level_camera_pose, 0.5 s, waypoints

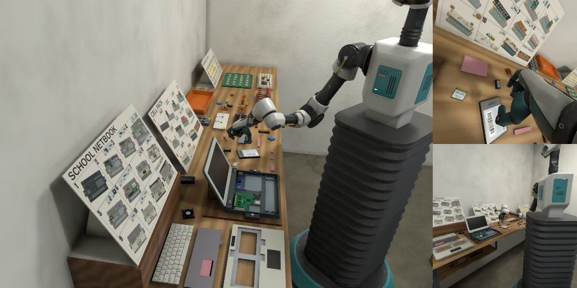R 131 744 1314, 3 100 4, -84 0 54, 30, tips 16 16 107, 16 79 107, 6 44 74, -10 40 66, -22 39 60. Base. Camera 810, 2 50 87, 100 -3 0
R533686579503600504416500554030t500500500i500500500m500500500r500500500l500500500 B500500500

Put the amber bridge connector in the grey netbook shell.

R522687623507600503463500593030i500499500r501500499l501500500
